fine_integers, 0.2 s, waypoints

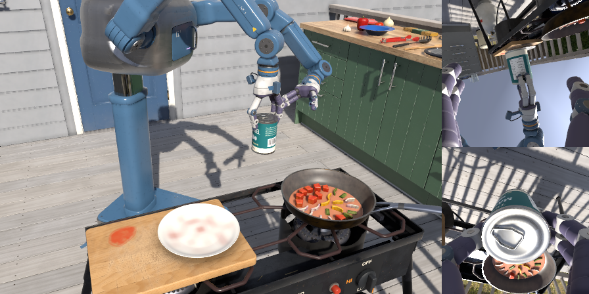R 566 -214 943, 0 -2 -100, 43 90 -2, 64, tips 0 -41 145, 12 39 147, -12 40 146. L 612 9 916, -17 -93 -33, 93 -27 27, 126, tips 0 75 145, 12 -74 147, -12 -74 147. Camera 847 -1213 1394, -35 82 -46, 92 39 0
56646,-21431,94341,6986,30614,-252,6368,0,-4125,14511,1151,3861,14661,-1152,4045,14647,61246,889,91599,17376,10675,-9663,12610,0,7514,14545,1151,-7405,14655,-1152,-7405,14655

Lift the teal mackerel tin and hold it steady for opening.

59457,-12974,94513,3470,31169,-2,4987,0,-577,13437,1151,877,13858,-1151,1063,13948,60286,-3000,89629,14181,11784,-10609,12610,0,7515,14544,1152,-7409,14653,-1152,-7409,14653
